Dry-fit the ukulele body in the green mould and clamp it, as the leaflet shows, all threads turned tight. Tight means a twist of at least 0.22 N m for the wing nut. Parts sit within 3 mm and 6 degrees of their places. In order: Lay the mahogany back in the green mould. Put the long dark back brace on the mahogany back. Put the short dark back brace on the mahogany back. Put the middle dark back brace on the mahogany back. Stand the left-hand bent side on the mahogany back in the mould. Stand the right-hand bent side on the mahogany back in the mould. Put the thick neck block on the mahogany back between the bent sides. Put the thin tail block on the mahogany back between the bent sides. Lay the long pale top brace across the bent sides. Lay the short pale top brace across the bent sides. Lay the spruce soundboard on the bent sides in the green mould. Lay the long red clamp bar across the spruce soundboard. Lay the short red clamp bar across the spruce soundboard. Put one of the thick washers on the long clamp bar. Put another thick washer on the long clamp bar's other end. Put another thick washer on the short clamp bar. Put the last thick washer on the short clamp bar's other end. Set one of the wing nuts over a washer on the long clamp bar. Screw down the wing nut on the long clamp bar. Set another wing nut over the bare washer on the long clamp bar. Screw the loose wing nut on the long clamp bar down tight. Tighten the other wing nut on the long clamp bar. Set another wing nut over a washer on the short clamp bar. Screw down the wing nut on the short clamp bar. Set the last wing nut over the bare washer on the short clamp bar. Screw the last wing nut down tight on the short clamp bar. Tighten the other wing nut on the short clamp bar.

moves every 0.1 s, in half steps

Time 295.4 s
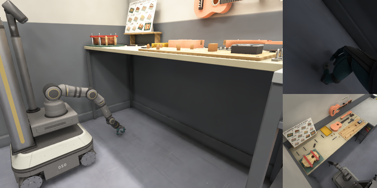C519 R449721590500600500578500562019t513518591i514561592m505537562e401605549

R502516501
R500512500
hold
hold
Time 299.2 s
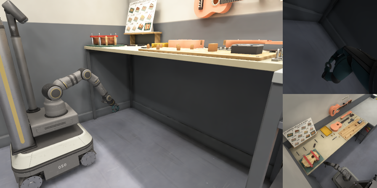C519 R436677619500600500564500577009t514524591i515552592m505538553e391569560

R368314573500470500500
R355318556499470502500
R349324536499470502500
R347334516499472502500
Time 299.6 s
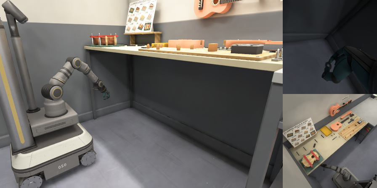C519 R410644630500600500549500587009t514524591i515552592m505538553e375547556

R348348498499474502500
R356366482499474502500
R368384470499476502500
R384400464500478500500
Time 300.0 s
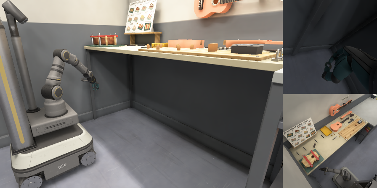C519 R387623628500600500536500593009t514524591i515552592m505538553e361532544

R400418460498482499500
R420436462498486499500
R438452467499488502500
R458468476499492502500
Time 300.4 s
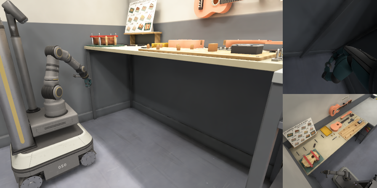C519 R374612622500600500528500596009t514524591i515552592m505538553e354526531

R476480485
R488490493
hold
hold
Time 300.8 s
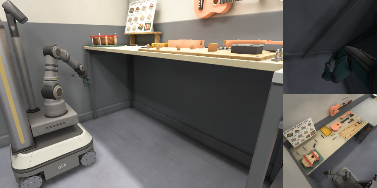C519 R372610621500600500527500596009t514524591i515552592m505538553e353525528

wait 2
R502498501
R502492501e502490501
R502484501e502482501
R501474498e502472501
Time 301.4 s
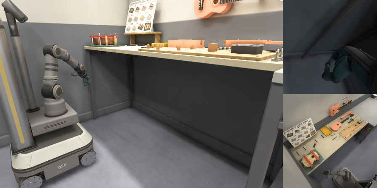C519 R372609621500600500527500596009t514524591i515552592m505538553e354524528

R501466498e502464501
R501456498e500456500
R500448500e500450500
R500442500e501446498
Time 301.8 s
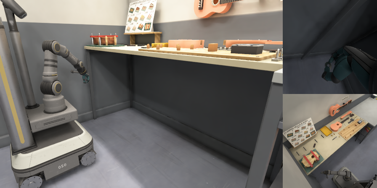C519 R372602621500600500527500596009t514524591i515552592m505538553e354517528

R500434500e500444496
R503432499e499444494
R503438499e499444497
R502440501e498444499
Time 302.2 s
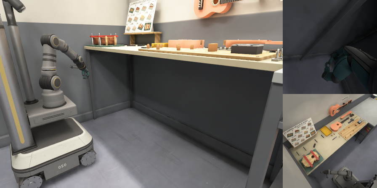C519 R372591621500600500527500596009t514524591i515552592m505538553e354508528

R500444500e500444500
R500444500e500444500
R501444498e500444500
R501442498e500444500
